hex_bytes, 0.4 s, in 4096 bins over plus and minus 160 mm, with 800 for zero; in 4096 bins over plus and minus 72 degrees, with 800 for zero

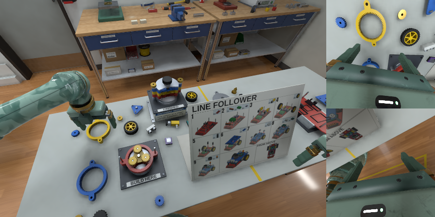R 496 453 154, 0 99 -11, 100 0 1, 110. L -254 463 298, 1 100 0, 100 -1 7, 110. Base. Head 0 50. Camera 568, 0 77 64, 100 0 0

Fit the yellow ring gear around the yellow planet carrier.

8008008008008008000009E3649A4C80580369F000800800800800800
